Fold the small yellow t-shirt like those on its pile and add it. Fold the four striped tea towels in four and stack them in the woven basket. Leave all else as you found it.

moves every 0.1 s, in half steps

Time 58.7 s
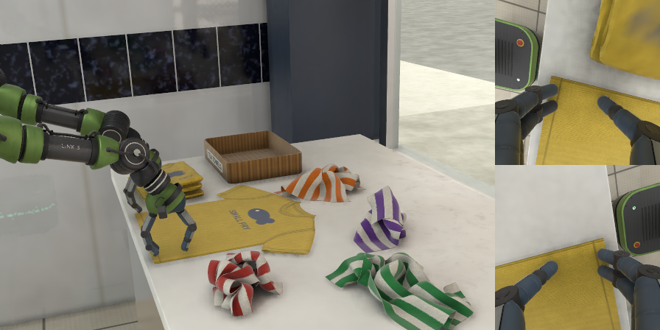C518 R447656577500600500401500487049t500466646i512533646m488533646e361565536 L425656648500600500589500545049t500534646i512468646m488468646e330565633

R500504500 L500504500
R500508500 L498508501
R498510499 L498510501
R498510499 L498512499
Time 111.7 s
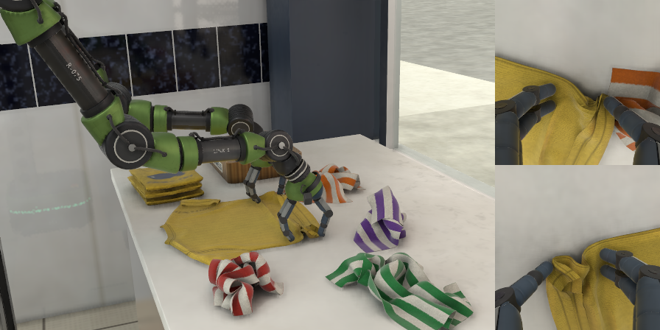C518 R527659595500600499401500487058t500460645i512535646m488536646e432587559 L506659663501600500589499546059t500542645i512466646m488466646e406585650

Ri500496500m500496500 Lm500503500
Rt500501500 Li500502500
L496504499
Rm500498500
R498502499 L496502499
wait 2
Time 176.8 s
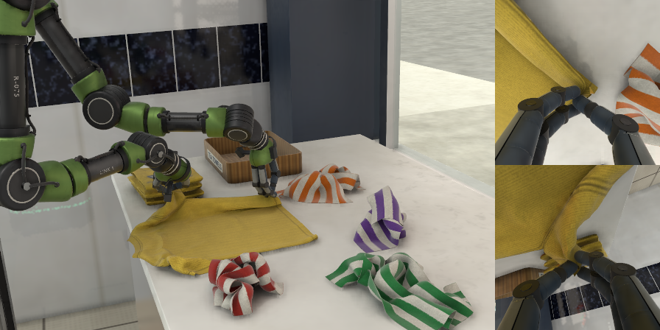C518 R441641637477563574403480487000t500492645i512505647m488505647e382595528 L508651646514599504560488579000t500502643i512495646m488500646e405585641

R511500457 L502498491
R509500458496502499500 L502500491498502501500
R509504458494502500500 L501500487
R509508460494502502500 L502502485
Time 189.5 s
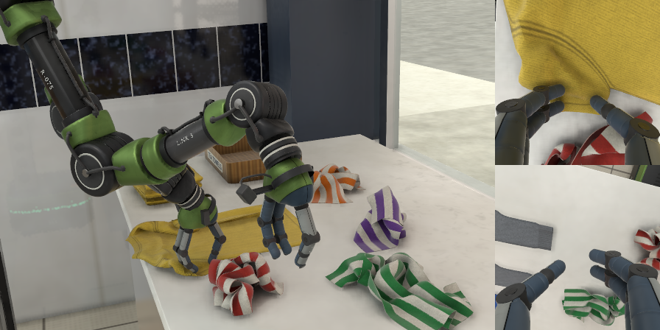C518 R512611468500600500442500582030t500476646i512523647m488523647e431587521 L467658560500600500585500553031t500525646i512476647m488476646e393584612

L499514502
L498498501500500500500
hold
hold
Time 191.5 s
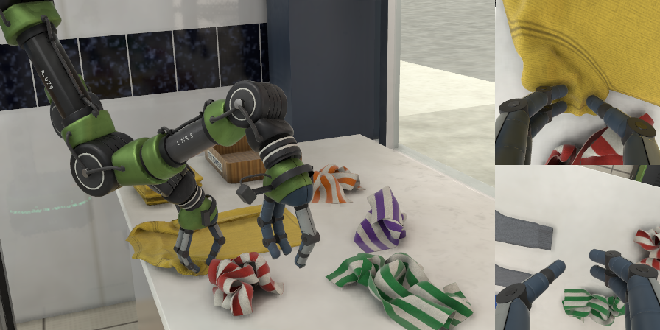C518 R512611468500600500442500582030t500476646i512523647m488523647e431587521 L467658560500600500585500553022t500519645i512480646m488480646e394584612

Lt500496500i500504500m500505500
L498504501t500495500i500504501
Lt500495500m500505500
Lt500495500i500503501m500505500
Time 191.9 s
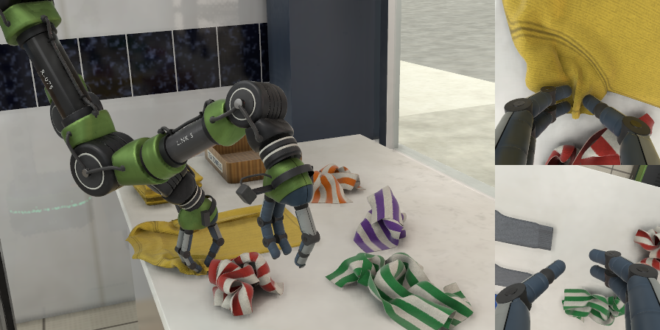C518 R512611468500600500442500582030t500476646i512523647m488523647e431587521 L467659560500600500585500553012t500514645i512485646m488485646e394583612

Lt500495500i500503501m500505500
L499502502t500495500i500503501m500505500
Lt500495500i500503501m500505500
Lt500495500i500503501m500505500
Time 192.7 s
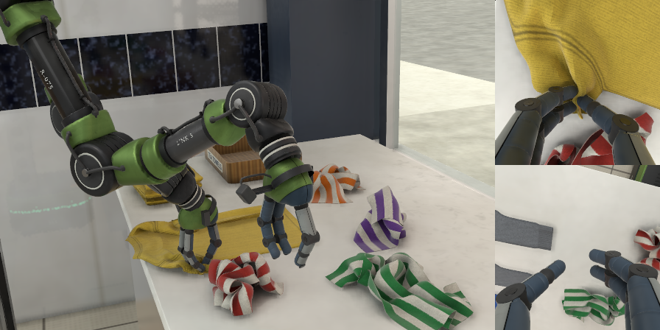C518 R512610468500600500442500582030t500476646i512523647m488523647e431587521 L467658560500600500585500553000t500507647i512492647m488493648e394583612

L497504503t500487494i500508497m500511495
Lt500478488i500515493m500518491
Lt500472483i500519491m500522488
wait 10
L498504501
hold
hold
hold
hold
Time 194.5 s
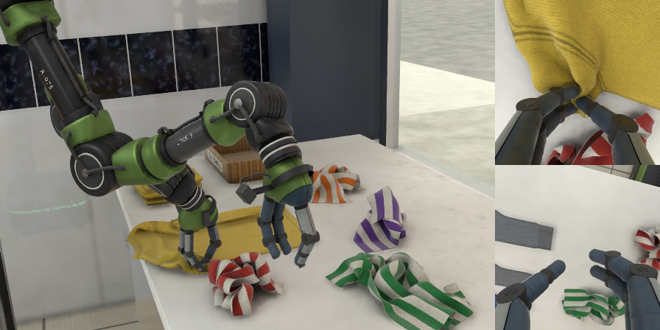C518 R512610468500600500442500582030t500476646i512523647m488523647e431587521 L467659560500600500585500553000t500505646i512494646m488495648e394583612

L497488505491500496500
L494478508480498495500
L493466512473498491500
L491460513468498490500i500518491
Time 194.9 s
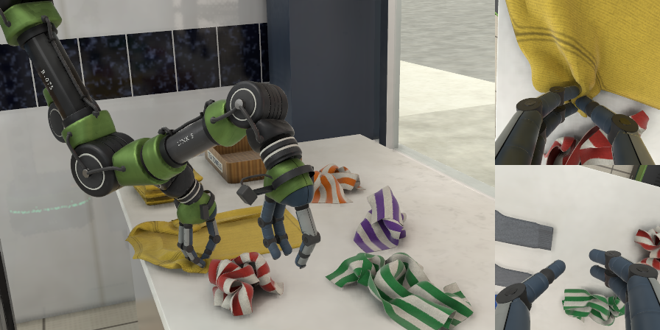C518 R512611468500600500442500582030t500476646i512523647m488523647e431587521 L467656561503600491584503554000t500505646i512494646m488495648e391586616

L489458513468500490500
L490460515468500490500
L492468515468500490500
L492476517468500488500
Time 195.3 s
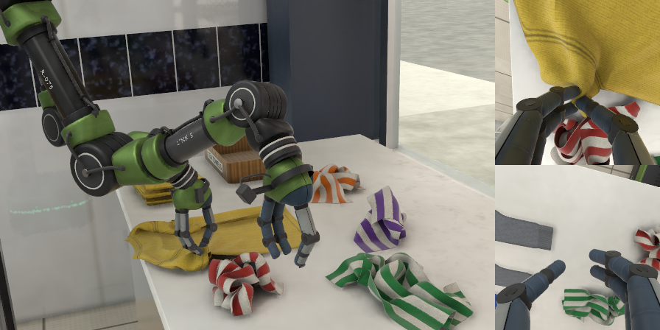C518 R512610468500600500442500582030t500476646i512523647m488523647e431587521 L466650563508596474585507553000t500505646i512494646m488495647e384591625

L491482519468500488500
L490486522468500490500
L490486522468500490500
L491488521468500490500
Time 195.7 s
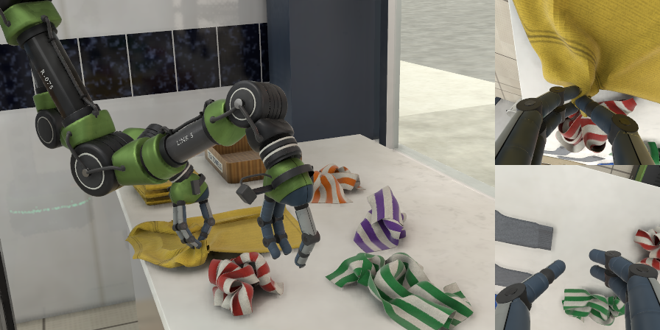C518 R512610468500600500442500582030t500476646i512523647m488523647e431587521 L465648565513590458585512551000t500505646i512494646m488495647e376594634

L491488519468500488500
L491488519468500488500
L491488519468500488500m500520489
L491488521468500490500
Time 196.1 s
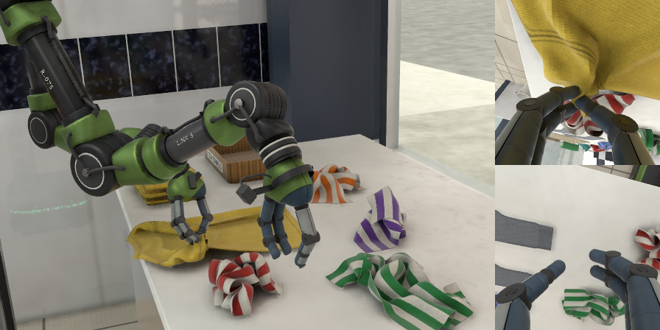C518 R512611468500600500442500582030t500476646i512523647m488523647e431587521 L464646568518581443586515549000t500505646i512494646m488495647e369596640

L490488522468500490500
L489488520470500490500
L492490515477500492500
hold
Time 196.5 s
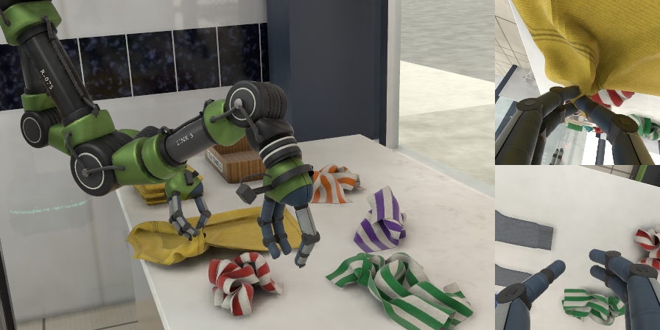C518 R512610468500600500442500582030t500476646i512523647m488523647e431587521 L463644570521571432587518546000t500505646i512494646m488495647e363597645

hold
hold
hold
hold
R504502536500494500500t500501500m500499500
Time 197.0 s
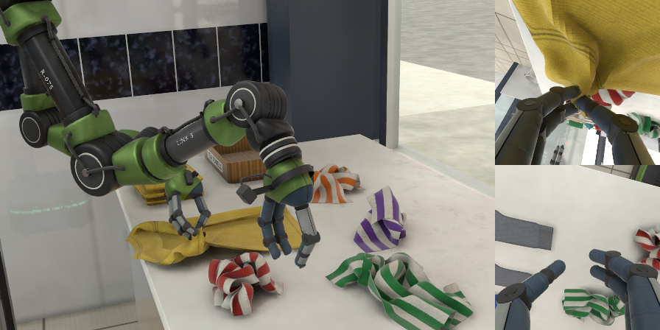C518 R512611468500600500442500582030t500476646i512523647m488523647e431587521 L463644570521569431587519546000t500505646i512494646m488495647e362597646

R510506572500490500500t500504499i500497499m500497499 L498498501
R517512603500484500500t500502500i500498500m500498500
R520512615500482500500t500504499i500497500m500497499
R521514619500482500500t500499500i500500501m500499500
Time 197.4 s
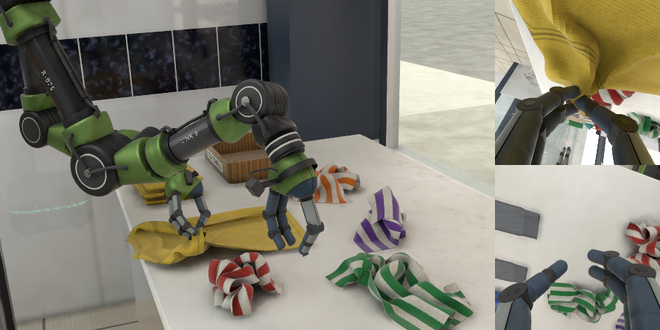C518 R515613483500600500436500577024t500479645i512521646m488521646e429588526 L463644570521569431587519546000t500505646i512494646m488495647e362597646

R521514619500482500500t500499500
R521514619500482500500m500501500
R521514619500482500500
R521514619500482500500
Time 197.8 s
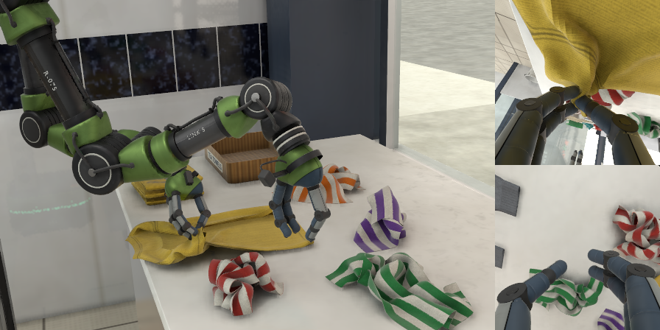C518 R519615501500600499429500570026t500478645i512521647m488521646e428590533 L463644570521569431587519546000t500505646i512494646m488495647e362597646

R521514619500482500500
R521514619500482500500
R521514617502482499500
R519518617502482499500
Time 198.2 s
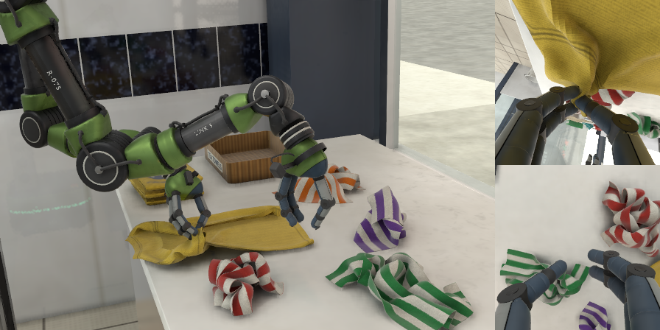C518 R522617519500600499422500563026t500478645i512521647m488521646e427590538 L463644570521569431587519546000t500505646i512494646m488495647e362597646

R516524616502482499500
R514530617500482500500
R512532617500482500500
R512532617500482500500
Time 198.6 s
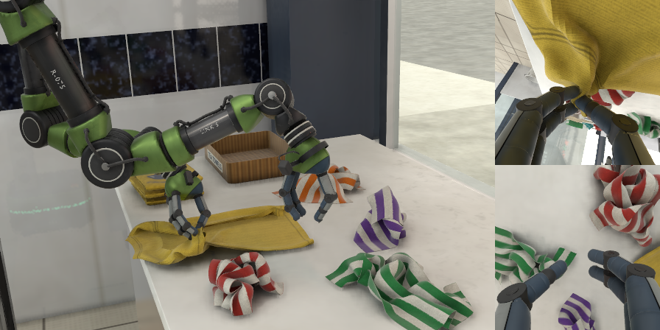C518 R525622537499600499417500555026t500478645i512521647m488521646e427590543 L463644570521569431587519546000t500505646i512494646m488495647e362597646

R512532615502482499500
R512532615502482499500
R512532615502482499500
R512534615501482498500
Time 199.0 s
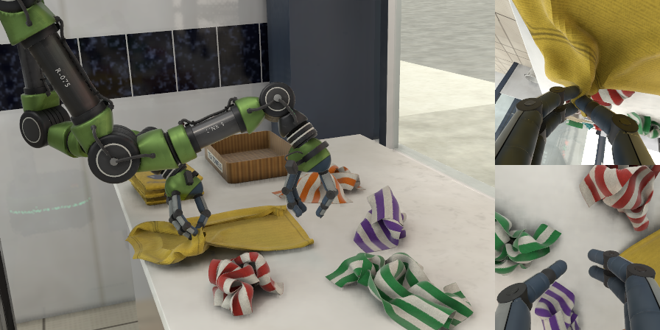C518 R527628555499600500412500547026t500478645i512521647m488521646e428590548 L463644570521569431587519546000t500505646i512494646m488495647e362597646

R509538614499484498500
R506544610500488500500
R501550608500492500500
R497554607
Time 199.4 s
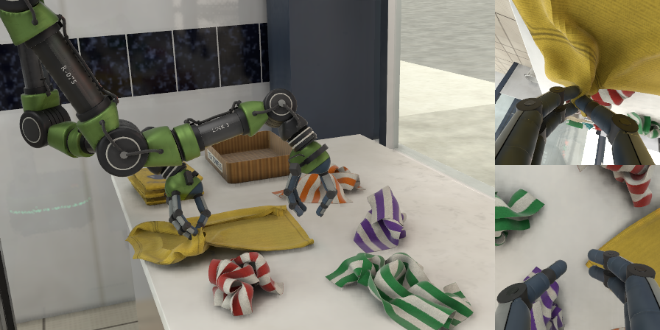C518 R529635572499600499409500541026t500478645i512521647m488521646e431588553 L463644570521569431587519546000t500505646i512494646m488495647e362597646

R495556605502496499500
R495556605502496499500
R495554599502496499500
R496538574
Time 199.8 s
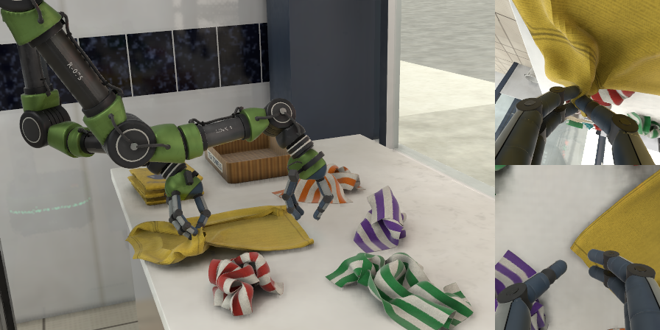C518 R528644588499600500408500539026t500478645i512521647m488521646e433586559 L463644570521569431587519546000t500505646i512494646m488495647e362597646

hold
R497508518
hold
R498500501
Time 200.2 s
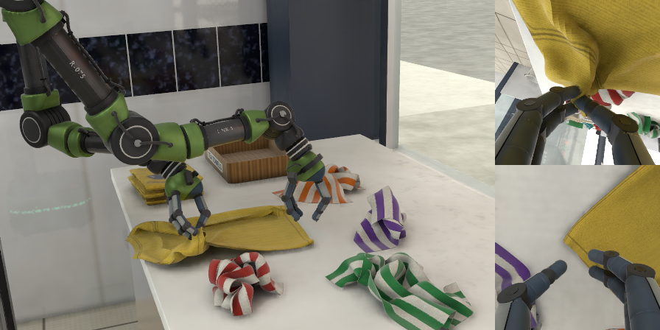C518 R528646592500600500408500539026t500478645i512521647m488521646e434585561 L463644570521569431587519546000t500505646i512494646m488495647e362597646

hold
R498502499
R494516493
R490536486
R486552481
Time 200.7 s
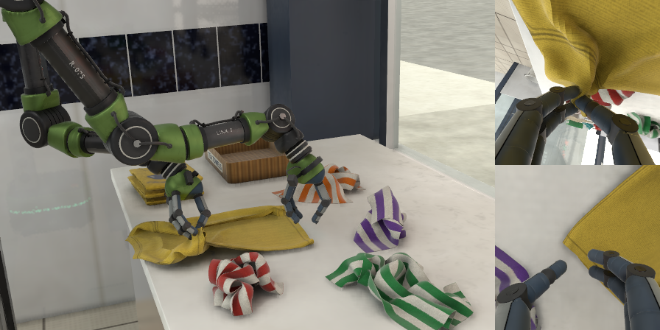C518 R528648591500600500408500539026t500478645i512521647m488521646e434585561 L463644571521569431587519546000t500505646i512494646m488495647e362597646

R486556479499498498500
R487542485
hold
hold
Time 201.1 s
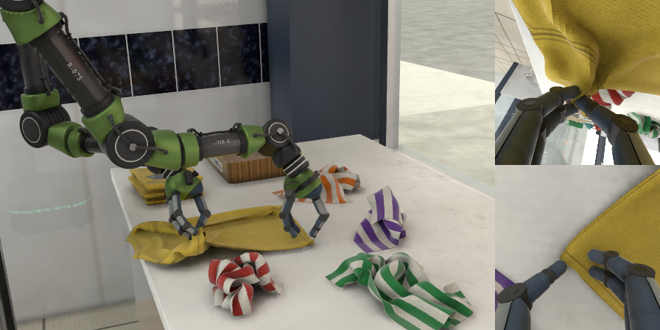C518 R526655589500600500408500538026t500478645i512521647m488521646e432587560 L463644570521569431587519546000t500505646i512494646m488495647e362597646

hold
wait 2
R498500499
R498504499
R498508501
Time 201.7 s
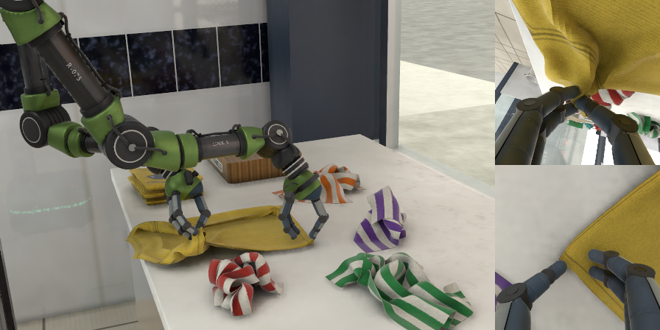C518 R526656588500600500408500538026t500478645i512521647m488521646e432587560 L463644570521569431587519546000t500505646i512494646m488495647e362597646

R498510501
R498512501
R498512501
R498512501
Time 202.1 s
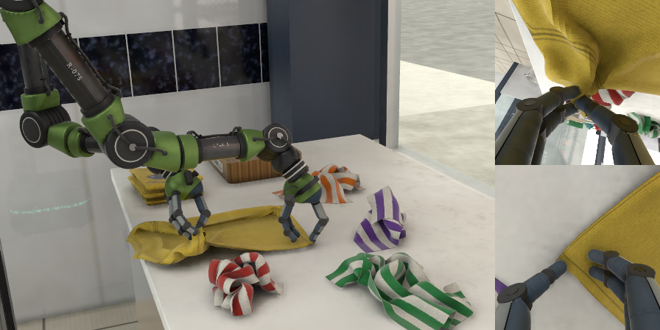C518 R526658588500600500408500538026t500478645i512521647m488521646e432587560 L463644570521569431587519546000t500505646i512494646m488495647e362597646

R498512501
R498512499
R498512499
R498498499
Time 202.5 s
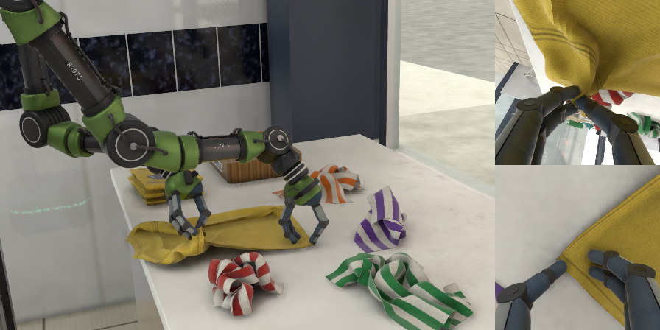C518 R526659589500600500408500538026t500478645i512521646m488521646e433586560 L463644570521569431587519546000t500505646i512494646m488495647e362597646

Rm500500501
hold
hold
hold
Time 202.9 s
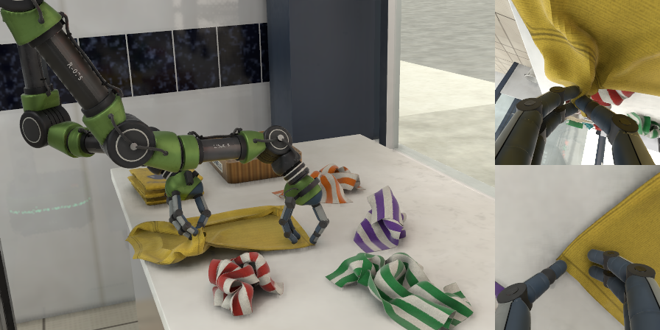C518 R526659588500600500408500538026t500478645i512521647m488521647e432586560 L463644571521569431587519546000t500505646i512494646m488495647e362597646

hold
Ri500500499
hold
R498502501
R498504501
Ri500500501
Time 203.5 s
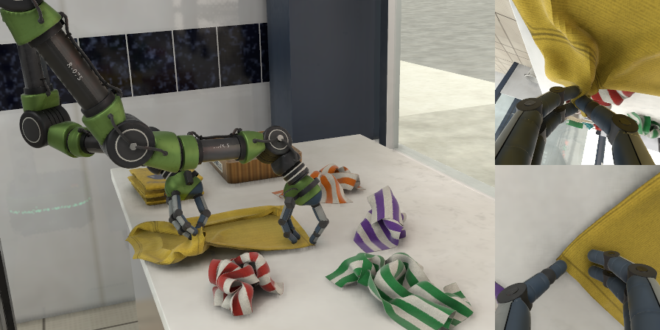C518 R526659589500600500408500538026t500478645i512521646m488521647e432586560 L463644570521569431587519546000t500505646i512494646m488495647e362597646

hold
Rm500501500
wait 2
Rt500501500i500499500m500499500
Rt500505500i500495500m500496500
R494502502
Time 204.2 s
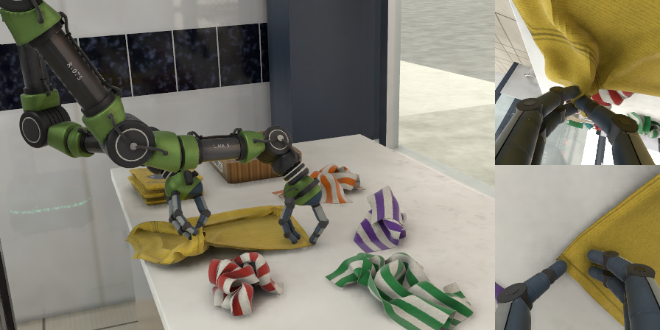C518 R526659589500600500408500538023t500479645i512520646m488520646e433586560 L463644571521569431587519546000t500505646i512494646m488495647e362597646

R492504502t500505500m500496500
R490504503t500505500i500496500m500496500
R490502501t500504500i500496500m500496500
R490502501t500504500i500496500
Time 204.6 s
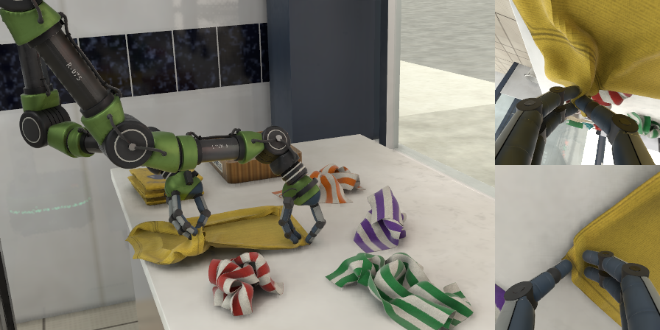C518 R525659589500600500408500538012t500485645i512514646m488514646e432587560 L463644570521569431587519546000t500505646i512494646m488495647e362597646

R490504503t500504501i500496501m500497501
R490504503t500504501i500496501m500497501
R488504503t500505500i500496501m500497501
R488504503t500506500i500495500m500496500
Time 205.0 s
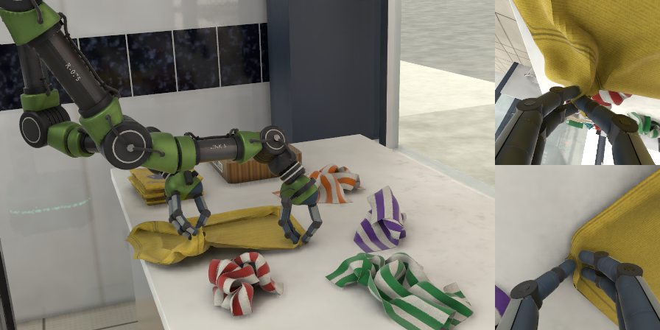C518 R524659589501600500408501538003t500490646i512509647m488510646e431587560 L463644570521569431587519546000t500505646i512494646m488495647e362597646

Rt500506500i500495500m500496500
R492504502501502502500t500501499i500495500m500495500
Ri500494500m500494500
Ri500493499m500493499
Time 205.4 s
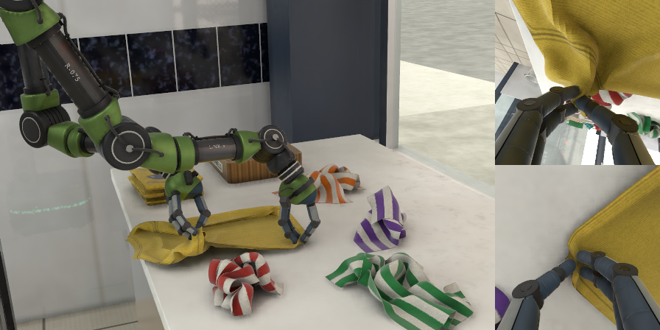C518 R523659590500600500408500539001t500489647i512507647m488508647e430587560 L463644570521569431587519546000t500505646i512494646m488495647e362597646

Ri500498499m500493499
Rt500503499m500493499
Rt500510496i500493497m500494497
Rt500519491i500485493m500488493
Rt500527485i500479489m500482489
R498504499i500479489m500481490
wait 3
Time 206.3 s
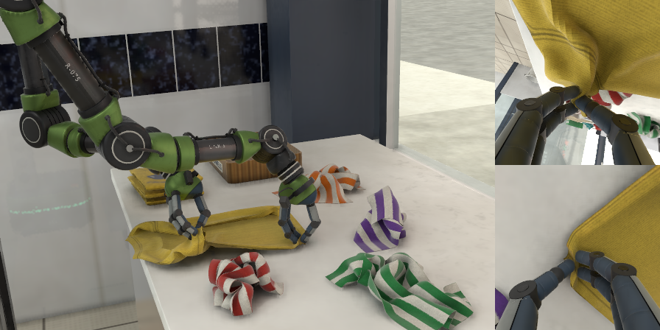C518 R523659590500600500408500539000t500488646i512505647m488505647e430587560 L463644571521569431587519546000t500505646i512494646m488495647e362597646

R495492504501498498500 L496494507498500499500
R494480508503498495500 L492490517
R491468513502498493500 L490486524496500499500
R492460517504500491500 L489486526495500497500
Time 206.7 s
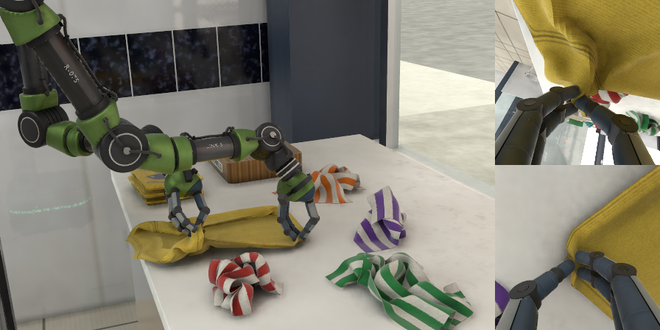C518 R523656591502600501408502538000t500488646i512505647m488505647e429588559 L462642573522568430587519546000t500505646i512494646m488495647e361597647

R490462524502498491500 L487488527
R487470529502498491500 L489490526
R487478535 L489494526
R486480537502496493500 L489496526
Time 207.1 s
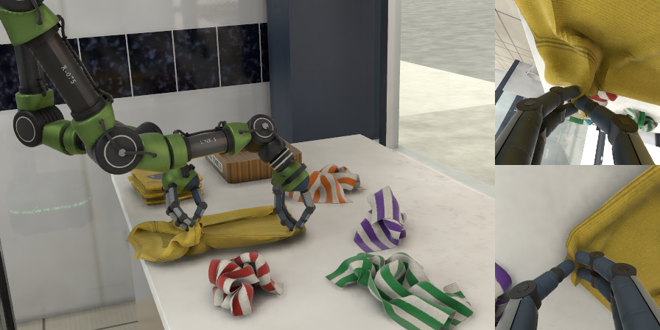C518 R521652595506600502407505537000t500488646i512505647m488505647e426589559 L461641577522567429587519545000t500505646i512494646m488495647e357597649

R486482539 L489498526
R486482537503496495500 L489498528
R484486540503496495500 L487500529
R486490537501496496500 L486504531501500502500
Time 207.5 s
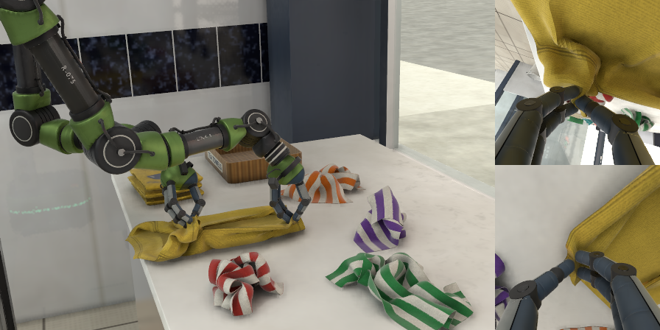C518 R519649601509600503407507536000t500488646i512505647m488506647e424590561 L459641581522567429587519545000t500505646i512494646m488495647e354597650

R486496539501496496500 L486508533501498504500
R486502539501496496500 L485512535
R486506539501496496500 L485514535503498503500
R486508537501496496500 L486516537503498503500
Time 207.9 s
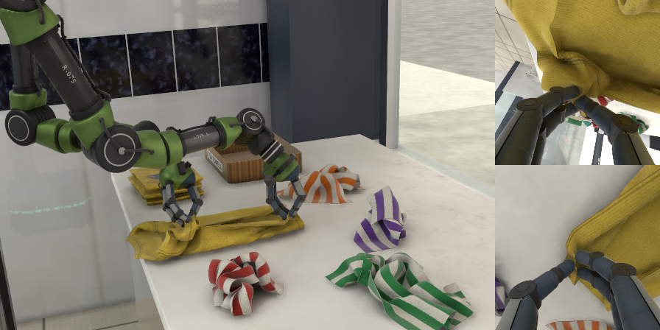C518 R517650608511599504406509533000t500488646i512505647m488506647e423589562 L457643587522568430586520546000t500505646i512494646m488495647e351596651

R485508535501496496500 L485518535504498505500
R486510533 L485520535504496505500
R488512530501496498500 L485524533505496505500
R491516526 L486526531505496505500
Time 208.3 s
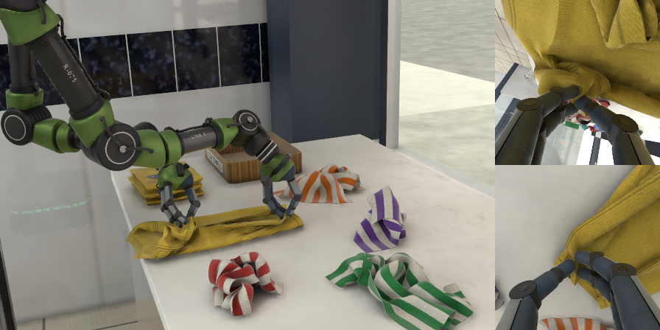C518 R516652613513599504406511532000t500488646i512505647m488506647e423589564 L455646592521570432585521548000t500505646i512494646m488495647e348596652

R490518524 L488528530506496507500
R491518521 L487528529506496507500
R491520519500498500500 L487528529508496506500
R493518519 L489528526507496504500
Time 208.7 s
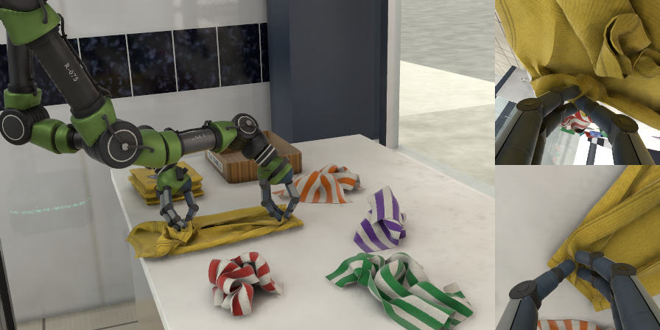C518 R515655616513599504406511531000t500488646i512505647m488506647e424588566 L454651597520573435583523551000t500505646i512494646m488495647e347596652

R494512514 L491520519505496503500
hold
hold
hold
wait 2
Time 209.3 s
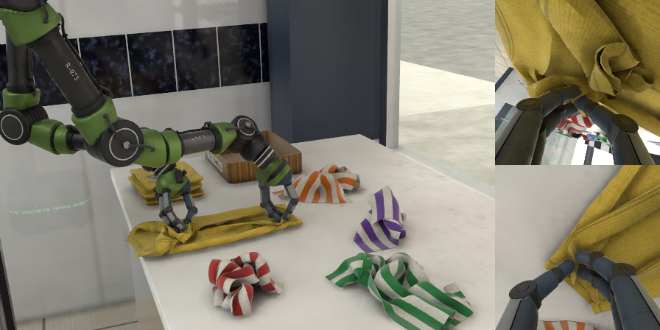C518 R514656618513599504405511530000t500488646i512505647m488506647e424588567 L453653599520574436582523552000t500505646i512494646m488495647e346596652

hold
L499500498
R499500496
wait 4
R502488491499500498500 L502490491499502498500
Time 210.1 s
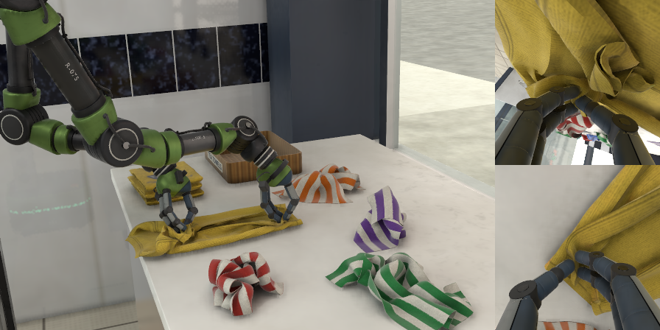C518 R514656617513599504405511530000t500488646i512505647m488506647e424588567 L453653599520574436582523552000t500505646i512494646m488495647e346596652

R505480482499502498500 L504480484498504499500
R509472473 L506472477497504497500
R510470468499504498500 L507470475495504495500
R511474466500504500500 L507472473495504495500
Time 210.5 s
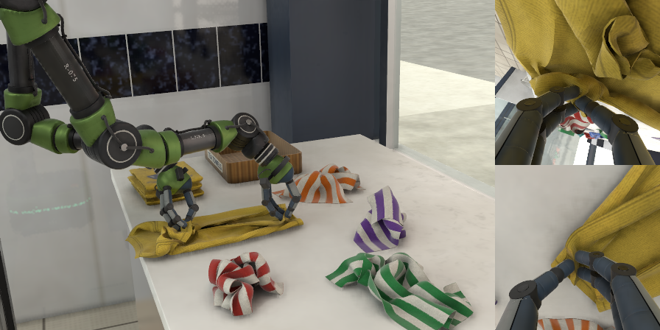C518 R515653614514599504406512531000t500488646i512505647m488506647e423589565 L454650596520573435583522550000t500505646i512494646m488495647e347596652

R510480462 L507476473495504495500
R511488459499504502500 L507480473495504495500
R511492459499504504500 L508482471495504495500
R515492456499504504500 L508484471495504495500
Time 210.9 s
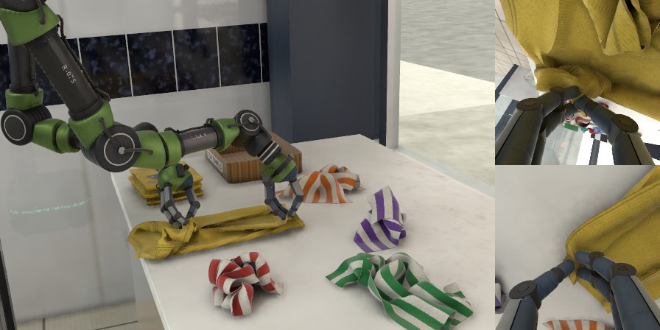C518 R517651608513599503406511533000t500488646i512505647m488506647e423589563 L455646592520571432585522548000t500505646i512494646m488495647e348596652

R515494456499504504500 L508484471496502495500
R515498456499504504500 L509486473496502495500
R513502459499504504500 L508488471496502495500
R513506459497506505500 L508490471
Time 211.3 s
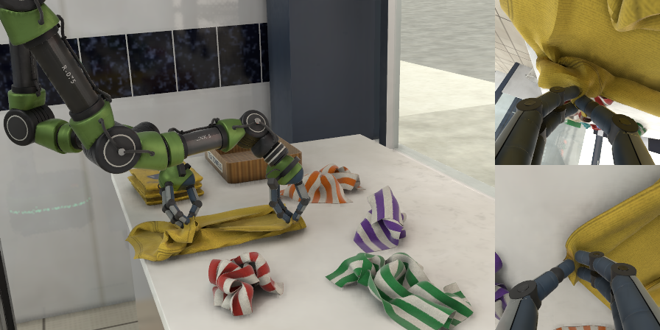C518 R520650602510599503407508535000t500488646i512505647m488506647e424589561 L457644588521569430586520546000t500505646i512494646m488495647e350596651

R513508459498506507500 L508492471497502497500
R514512461498506507500 L508492471
R514512461498504507500 L507494473497502497500
R509508473 L505496480
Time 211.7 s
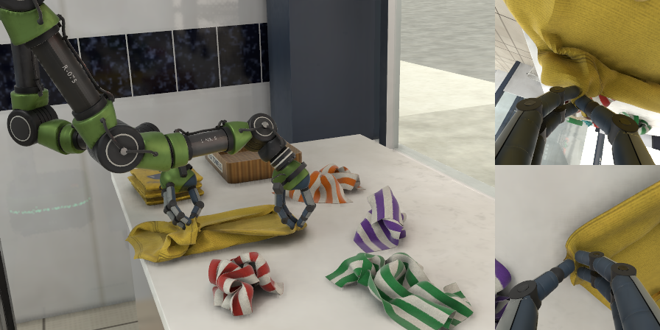C518 R522652596506600502408505538000t500488646i512505647m488506647e427589560 L459643583522567429587520545000t500505646i512494646m488495647e353596651

R503504482
hold
L498498499500500500500
hold
hold
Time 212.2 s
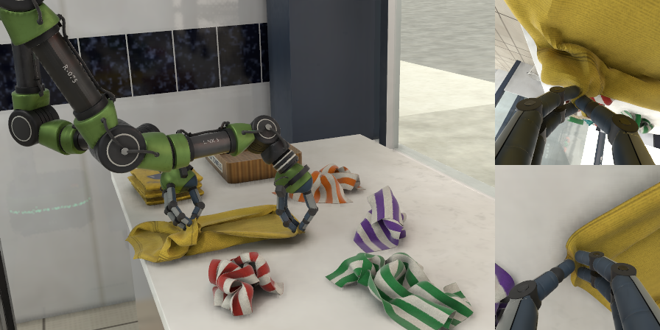C518 R523653593505600501408505538000t500488646i512505647m488506647e427589560 L459643582522567429587519545000t500505646i512494646m488495647e353597650

hold
hold
R495498512501500498500 L494502510
R492496523503498495500 L491504519502498501500
R489496534502496493500 L487506529
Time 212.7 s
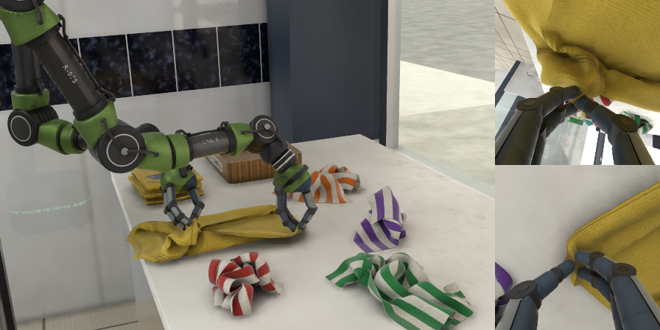C518 R522653595507600502408505538000t500488646i512505647m488506647e427589560 L459643583522567429587520545000t500505646i512494646m488495647e353596651

R486496537502494493500 L488506530503498503500
R486498539502494493500 L486510533503498503500
R484500540502494493500 L488512532504498505500
R486502539502496493500 L486514531505496505500
